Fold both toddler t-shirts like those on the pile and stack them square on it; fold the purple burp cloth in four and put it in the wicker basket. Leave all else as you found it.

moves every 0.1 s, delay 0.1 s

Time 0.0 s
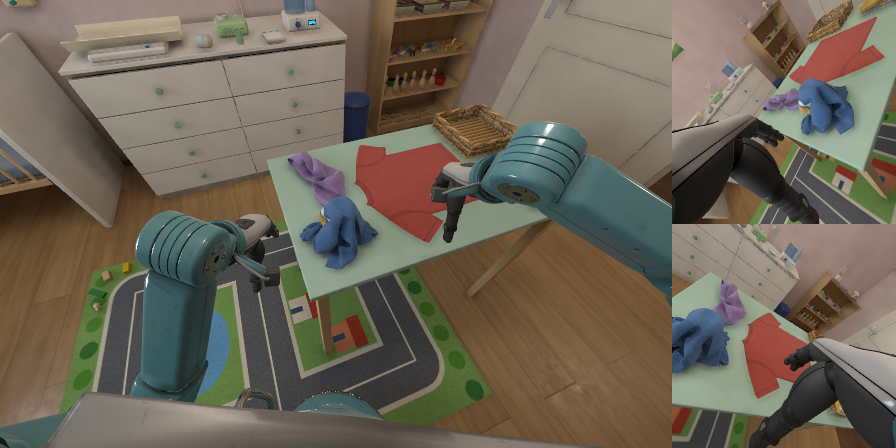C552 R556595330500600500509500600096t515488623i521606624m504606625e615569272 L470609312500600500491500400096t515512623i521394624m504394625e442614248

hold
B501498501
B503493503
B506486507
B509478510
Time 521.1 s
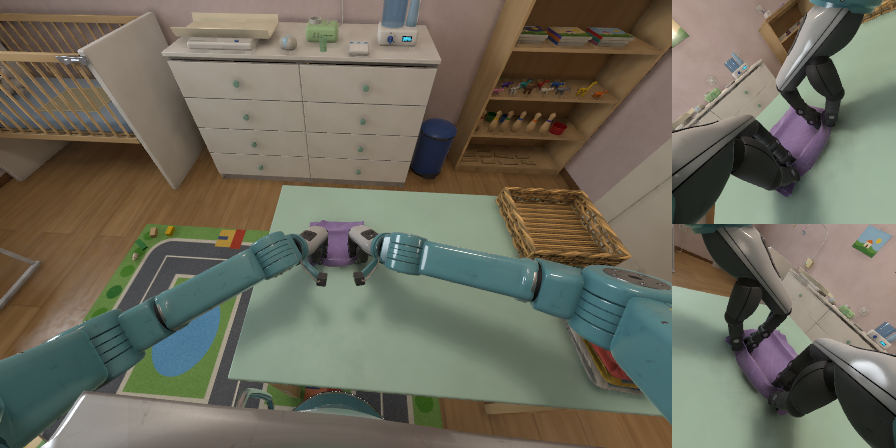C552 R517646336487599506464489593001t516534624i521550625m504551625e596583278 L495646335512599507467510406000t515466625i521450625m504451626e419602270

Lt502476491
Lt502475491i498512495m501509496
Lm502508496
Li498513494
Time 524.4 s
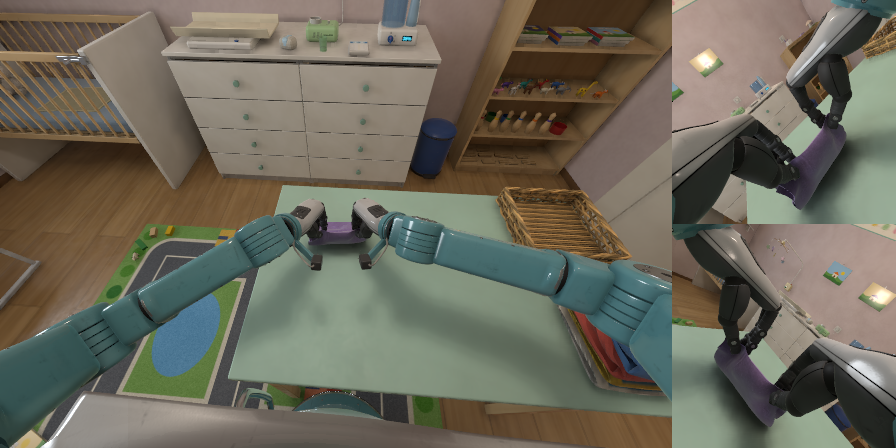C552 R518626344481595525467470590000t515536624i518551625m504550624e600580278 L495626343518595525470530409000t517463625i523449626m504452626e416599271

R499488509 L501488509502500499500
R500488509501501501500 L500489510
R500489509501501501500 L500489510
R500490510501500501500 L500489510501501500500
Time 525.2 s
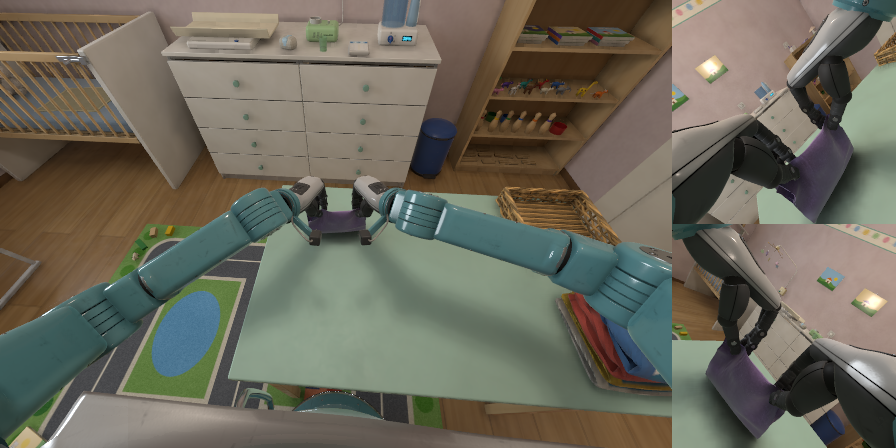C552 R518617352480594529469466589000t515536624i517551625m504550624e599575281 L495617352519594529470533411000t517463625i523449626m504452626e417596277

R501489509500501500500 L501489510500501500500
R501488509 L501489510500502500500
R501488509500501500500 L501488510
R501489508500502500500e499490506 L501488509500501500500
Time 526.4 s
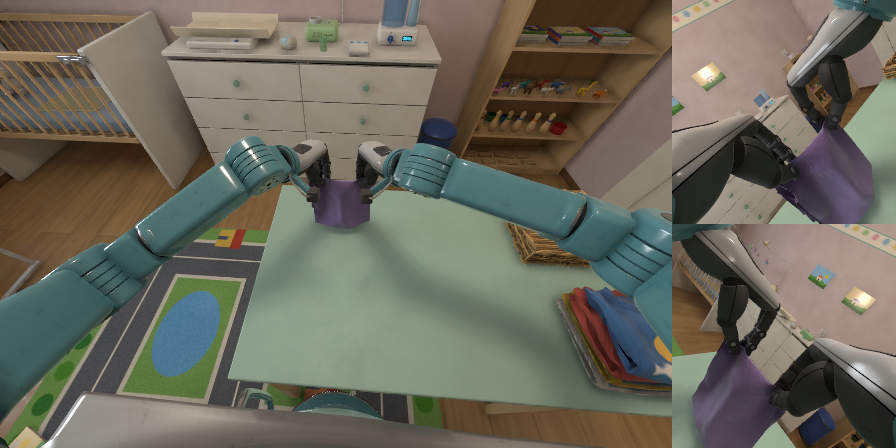C552 R520601361482594530474466590000t515536624i517551625m504550624e598566287 L497601362521594528464534413000t517463625i523449626m504452626e419587289

R505487502500501500500 L505488504
R504489502500502500500 L504489503500501500500
R503492501 L503492502500501500500
R502495500 L502494501
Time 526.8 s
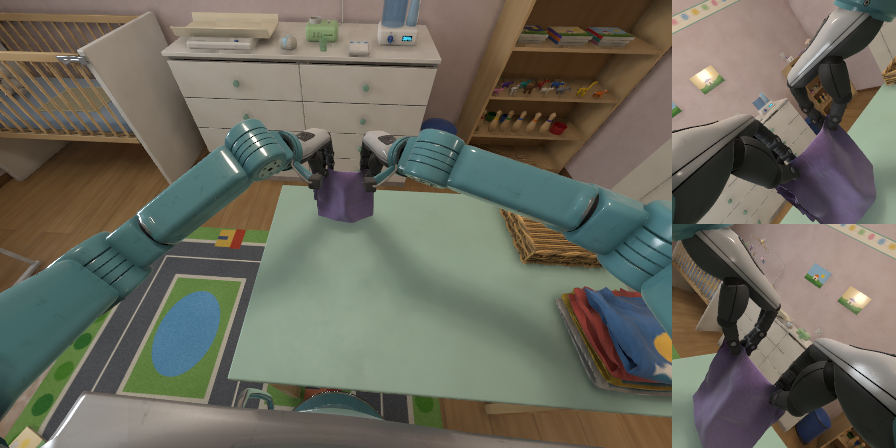C552 R521596362482594530476466591000t515536624i517551625m504550624e599564288 L499596363522594527463533414000t517463625i523449626m504452626e421584292

hold
R501499501
hold
R500500500
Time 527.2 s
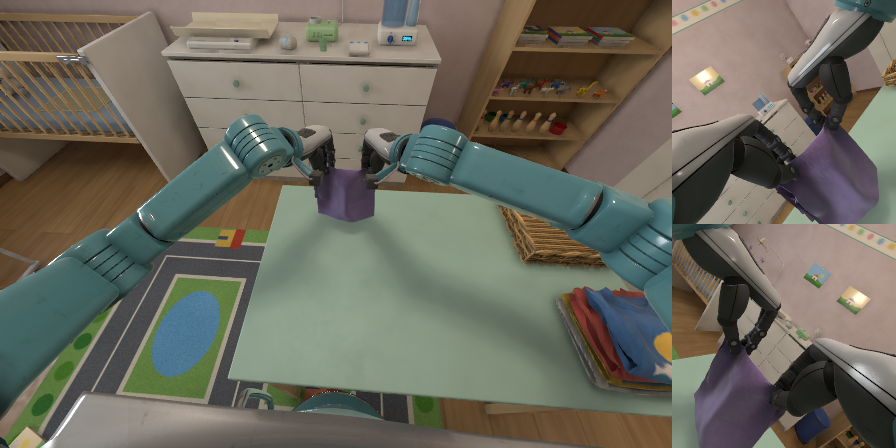C552 R522595362482594530476466591000t515536624i517551625m504550624e599563288 L499595363522594527462534414000t517463625i523449626m504452626e422584292

hold
hold
hold
hold
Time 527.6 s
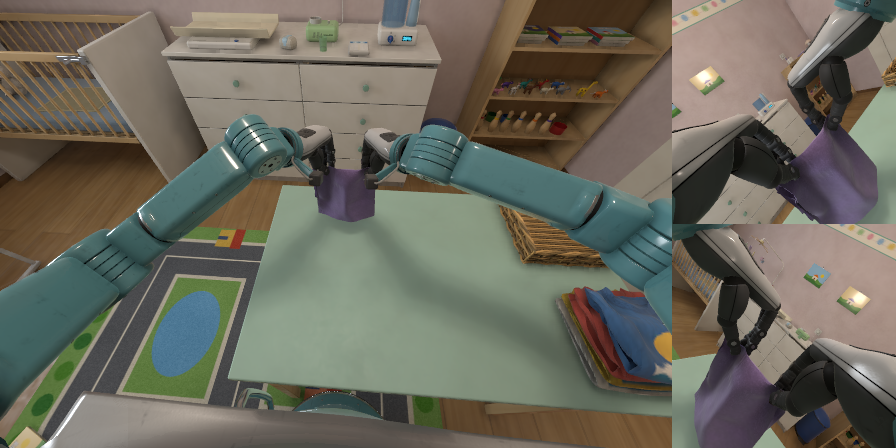C552 R522595362482594530476466591000t515536624i517551625m504550624e599563288 L499595363522594527462534414000t517463625i523449626m504452626e422584292

hold
R500500499
hold
hold
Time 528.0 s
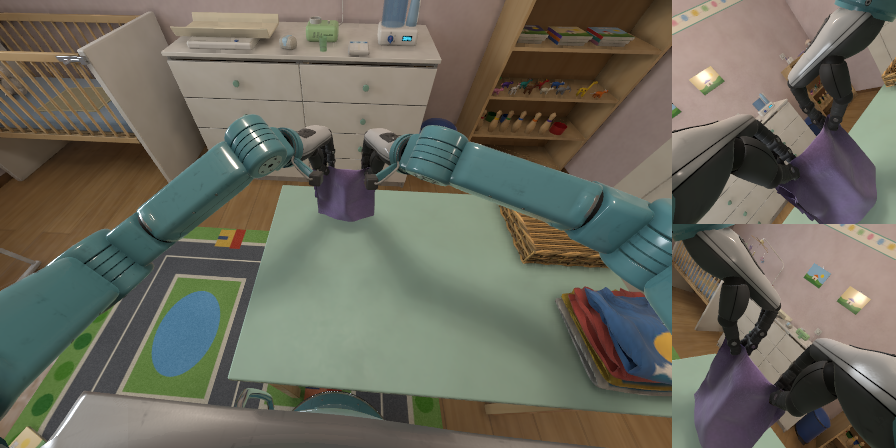C552 R522595362482594530476466591000t515536624i517551625m504550624e600563287 L499595363522594527462534414000t517463625i523449626m504452626e422584292

hold
hold
hold
hold
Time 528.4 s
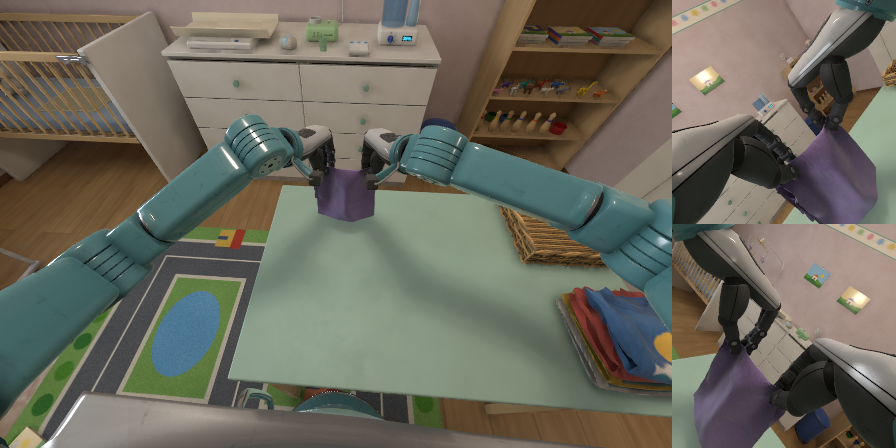C552 R522595362482594530476466591000t515536624i517551625m504550624e600563287 L499595363522594527462534414000t517463625i523449626m504452626e422584292

hold
R502499502 L502499502
R505498504500501500500 L505498504
R509497506501501501500 L509496506501500499500
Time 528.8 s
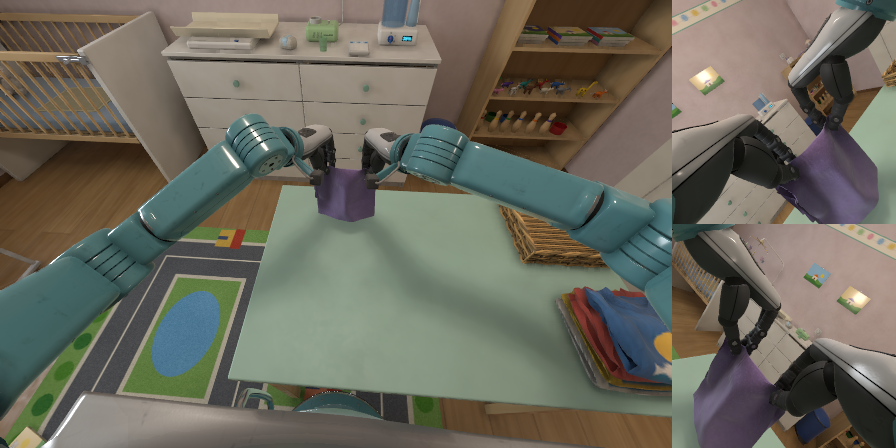C552 R523595362482594530476466591000t515536624i517551625m504550624e600563287 L500595364522594527462533414000t517463625i523449626m504452626e422584293

R512496508501501501500 L512495508501499498500
R515494510501501501500 L514495510501498498500
R516493511501501502500 L516494511
R517494511501501502500 L517493511501499499500
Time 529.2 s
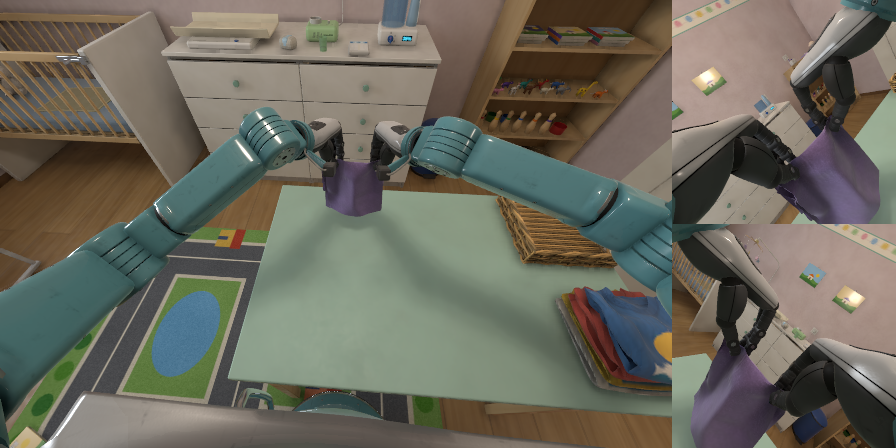C552 R528593366481593532478464591000t515536624i517551625m504550624e602562287 L505593368524593528465535413000t517463625i523449626m504452626e427583295

R517494512501501501500 L517493512502499498500
R517494512501502501500e507493498 L516494512
R517493511502502502500e507493498 L516494511501499498500
R517493511 L517494511501498498500
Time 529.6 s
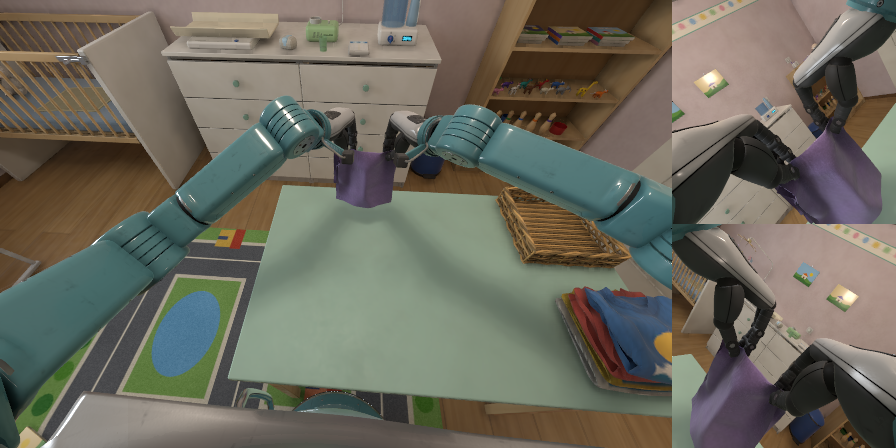C552 R535590371480592534481462591000t515536624i517551625m504550624e605560285 L513590373525592530466537414000t517463625i523449626m504452626e435581298

R517494511501501501500 L517493511
R515495510501501501500 L515494510501499499500
R513495509501501501500 L512495509501499498500
R510496507501501501500 L509496507
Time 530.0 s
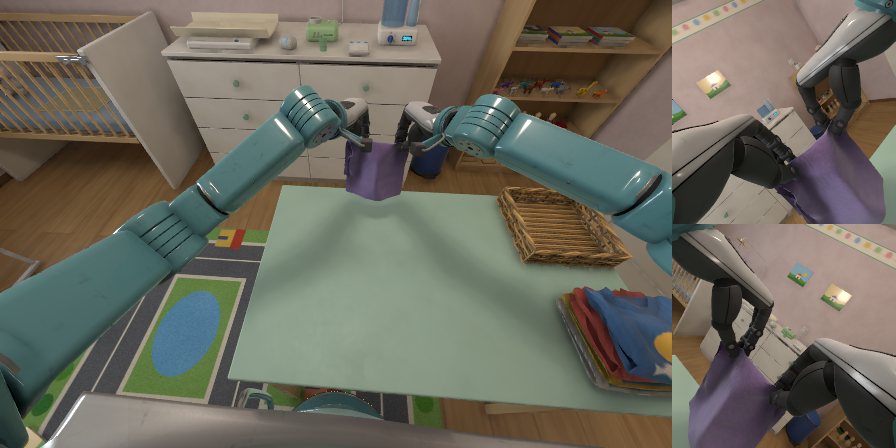C552 R542588376479591536483461590000t515536624i517551625m504550624e607558284 L519587377527591531469539413000t517463625i523449626m504452626e443578300

R507497505501501501500 L507497504501499499500
hold
L501500500
R500500500
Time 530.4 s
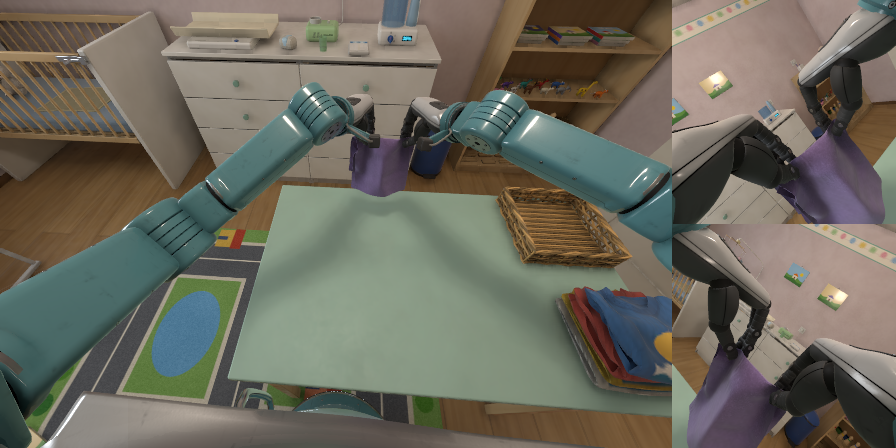C552 R544587377478590537485460590000t515536624i517551625m504550624e608557284 L522586379527591532470540413000t517463625i523449626m504452626e446577301

hold
hold
hold
hold
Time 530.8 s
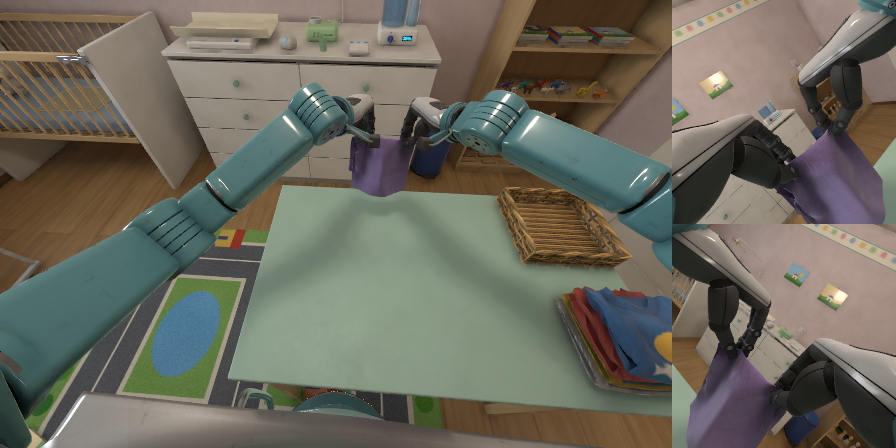C552 R544587378478590537485460590000t515536624i517551625m504550624e608557284 L522586379527591532470540413000t517463625i523449626m504452626e446577301

B500499500
B500495500
B500488500
B500480500
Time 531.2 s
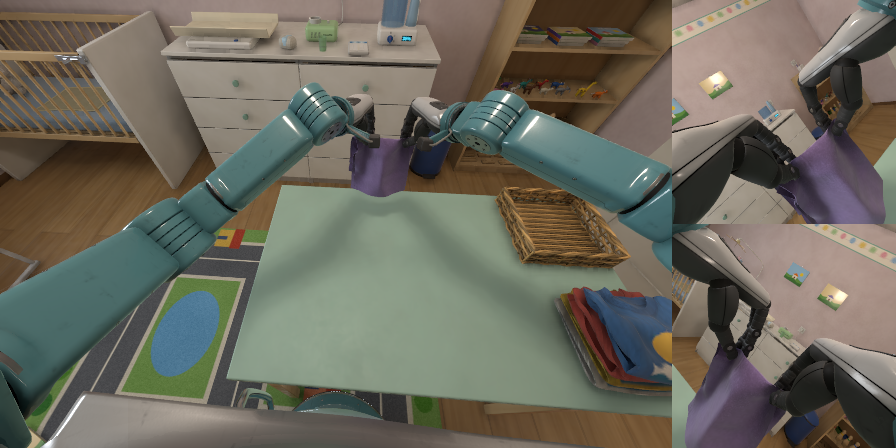C552 R545587377478590537485460590000t515536624i517551625m504550624e608557284 L522586379528590532470540413000t517463625i523449626m504452626e446577301

B500471500
B500463500
B500456501
B500450501
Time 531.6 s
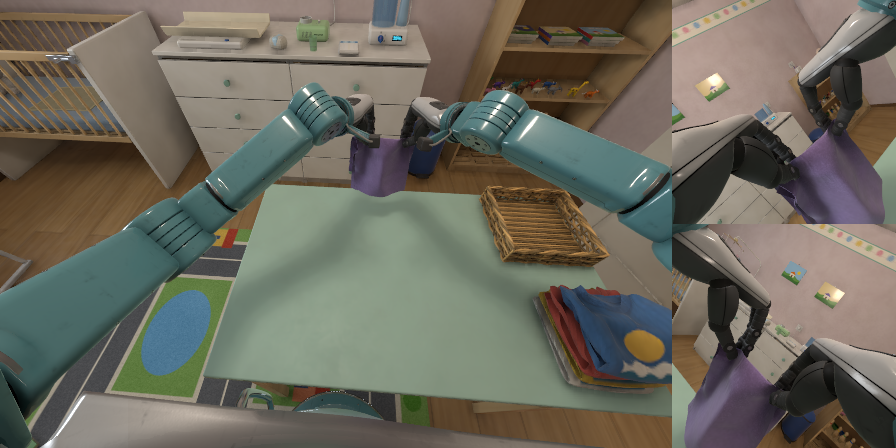C552 R545587377478590537485460590000t515536624i517551625m504550624e606557284 L522586379528590532470540413000t517463625i523449626m504452626e444577301

B500445500
B500441500
B501437501
B501434501
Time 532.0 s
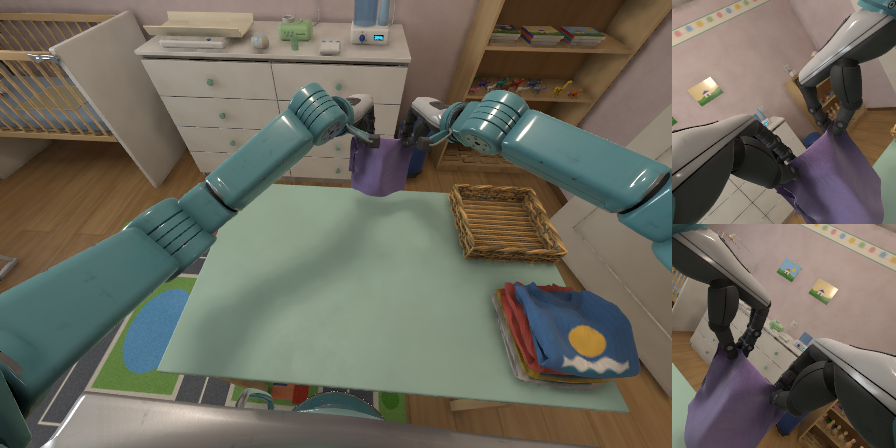C552 R544587378478590537485460590000t515536624i517551625m504550624e605557284 L522586379528590532470540413000t517463625i523449626m504452626e442577301

B500432500
B500432500
L500499500 B500433501
B500434501
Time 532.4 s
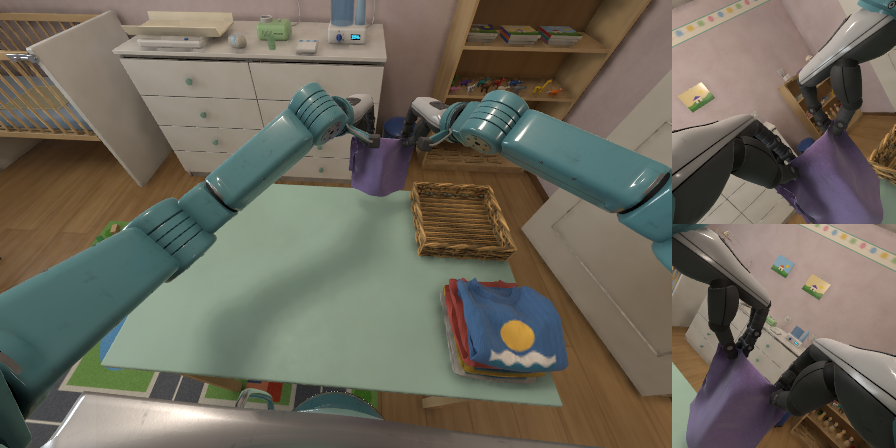C552 R544587378478590537485460590000t515536624i517551625m504550624e604557284 L522586379527590533470540413000t517463625i523449626m504452626e442577302

B500437500
B500440500
B500445501
B500450501
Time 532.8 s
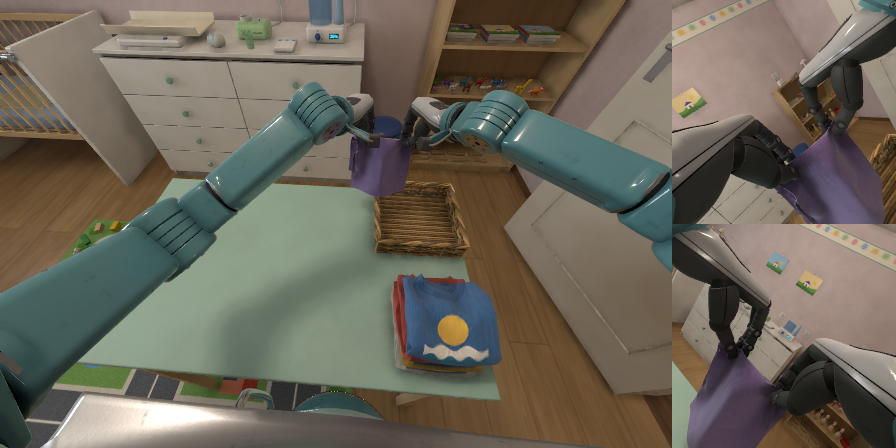C552 R544587378478590537485460590000t515536624i517551625m504550624e605557284 L522586379527591533470540413000t517463625i523449626m504452626e443577301

B500456500
B500463500
B500471500
B501479500
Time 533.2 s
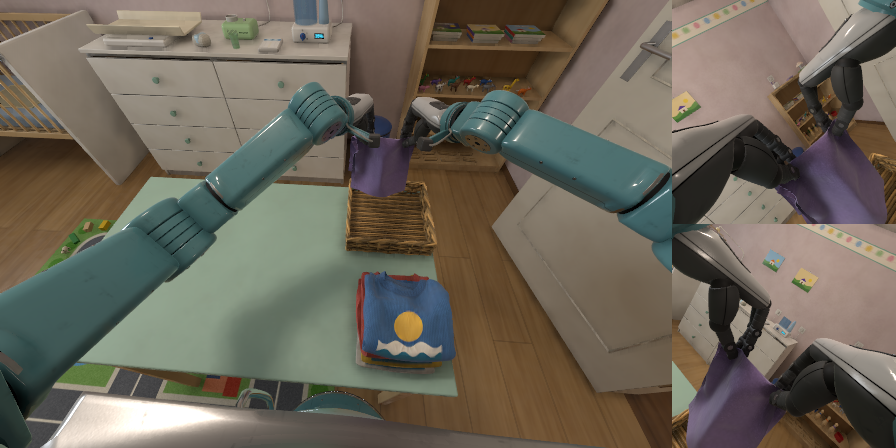C552 R544587378478590537485460590000t515536624i517551625m504550624e606557284 L522586379527591533470540413000t517463625i523449626m504452626e444577301

B501487500
hold
hold
hold
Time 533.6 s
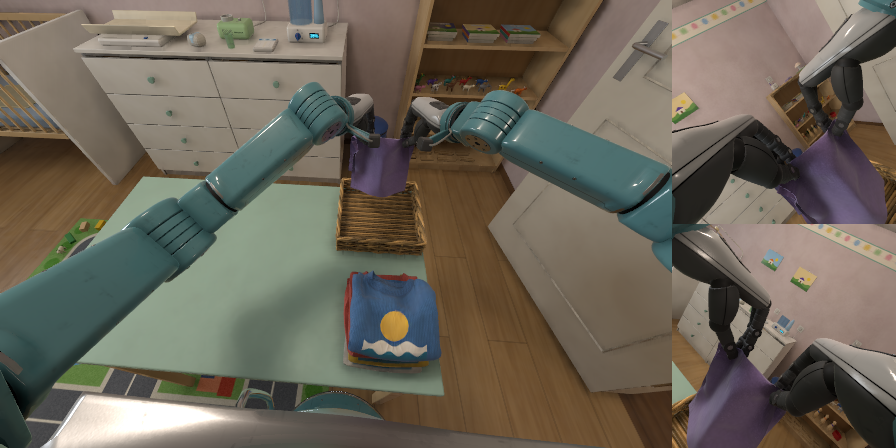C552 R544587377478590537485460590000t515536624i517551625m504550624e608557284 L522586379527591533470540413000t517463625i523449626m504452626e446577301

hold
hold
hold
hold
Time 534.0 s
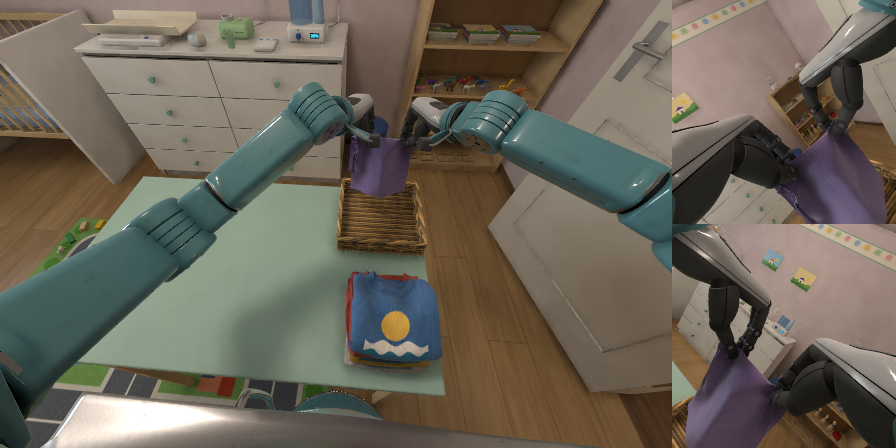C552 R544587378478590537485460590000t515536624i517551625m504550624e608557284 L522586379527591532470540413000t517463625i523449626m504452626e446577301

hold
hold
hold
hold
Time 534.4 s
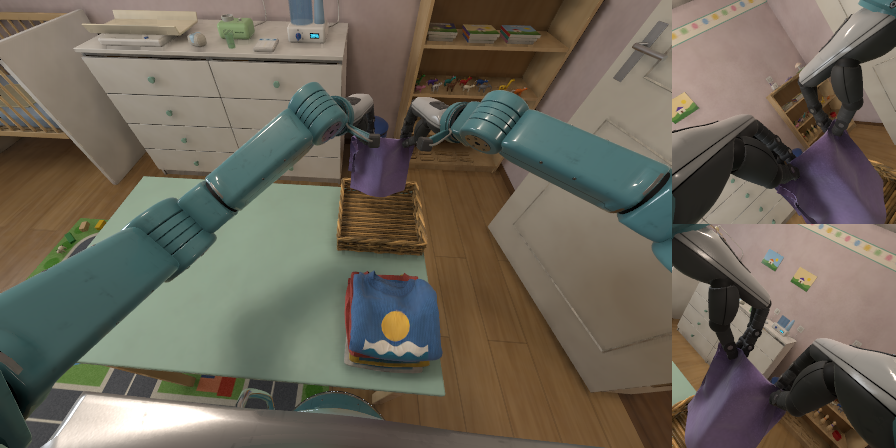C552 R544587378478590537485460590000t515536624i517551625m504550624e608557284 L522586379527591532470540413000t517463625i523449626m504452626e446577301

hold
hold
hold
hold
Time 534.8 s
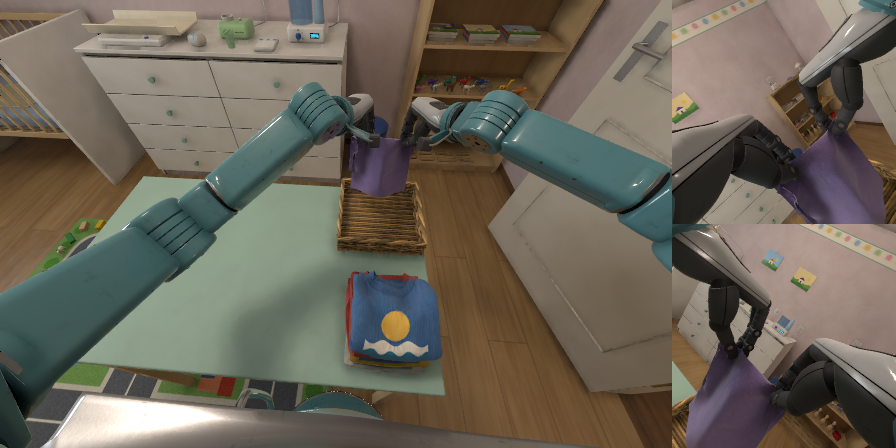C552 R544587378478590537485460590000t515536624i517551625m504550624e608557284 L522586379527591532470540413000t517463625i523449626m504452626e446577301

hold
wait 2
R501501502 L501501502
R502502504 L502502504
R503504505 L503504506
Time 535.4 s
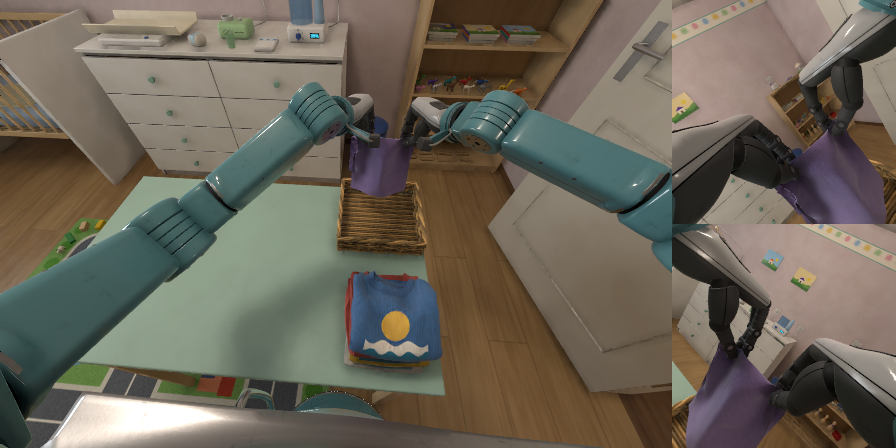C552 R545587378478590537485460590000t515536624i517551625m504550624e608557284 L522586380527591533470540413000t517463625i523449626m504452626e446577301

R503505507501500500500 L503505507501500500500
R504506508 L503507508
R504507508501501500500 L503509509
R503509507 L503509508501501499500
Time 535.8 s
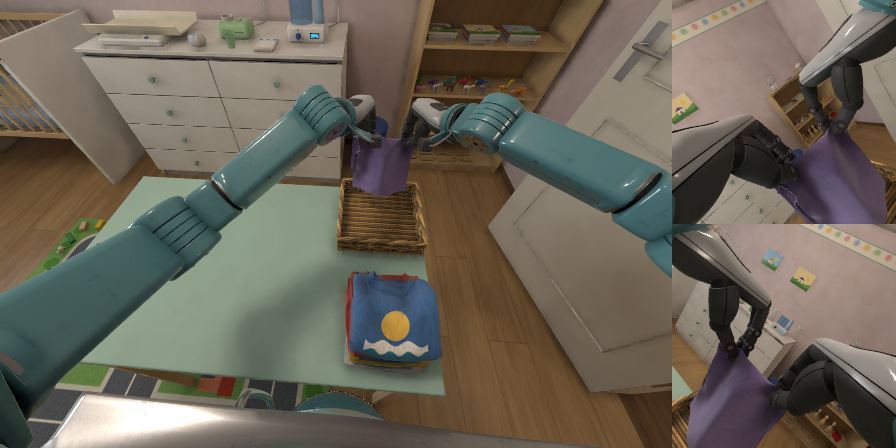C552 R546589381478590537485459590000t515536624i517551625m504550624e607558285 L523589383527590533470541414000t517463625i523449626m504452626e448576301

R502510506 L503509506
R502510504 L501511504501500500500
R501510503 L500512503
R501511502 L500512502
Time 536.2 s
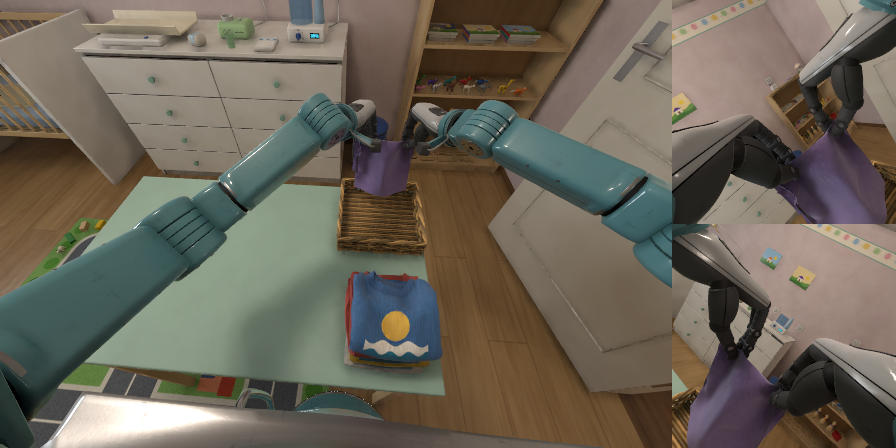C552 R547593383478590538485458590000t515536624i517551625m504550624e605560285 L524593385528590534470542414000t517463625i523449626m504452626e450577301

R500512502 L500512502
R500513501 L501512501
R500513501 L500513501
R500513501 L500513500
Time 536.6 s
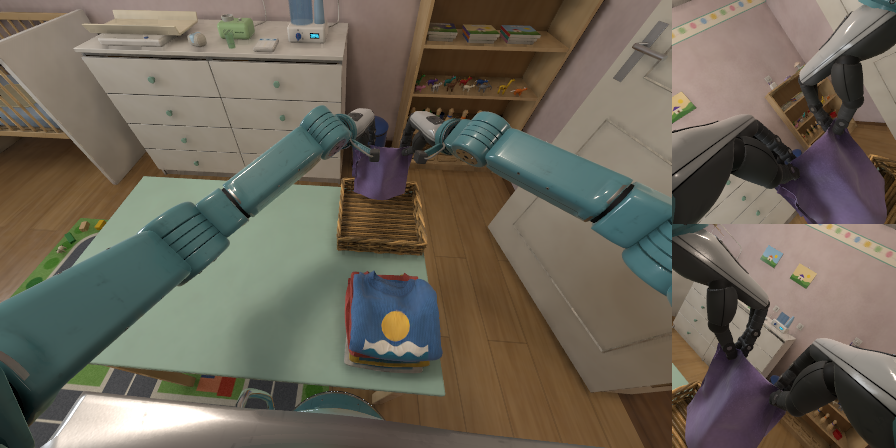C552 R547598384478590538485459590000t515536624i517551625m504550624e604562285 L524598386528590534470542414000t517463625i523449626m504452626e451578300

R500513500 L500513499
R500512498 L500512498
R500510496 L500511496
R499511493 L499511493
